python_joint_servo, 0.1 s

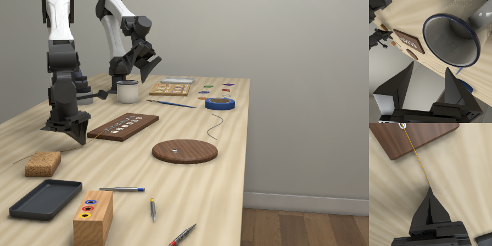R joints -64 14 114 53 85 45, 226 -533 18, 8 5 -100, 94 -34 6, 0. L joints 48 -29 144 13 76 30, 215 37 109, 33 -73 -60, 52 67 -52, 75. Camera 753 -1812 432, -18 95 -26, 98 19 1
right.servo_j([-1.119, 0.249, 1.982, 0.920, 1.477, 0.794])
right.gripper.move(0.000)
left.servo_j([0.830, -0.499, 2.520, 0.223, 1.321, 0.523])
left.gripper.move(0.075)

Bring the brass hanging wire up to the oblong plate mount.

right.servo_j([-1.119, 0.249, 1.982, 0.918, 1.477, 0.794])
right.gripper.move(0.020)
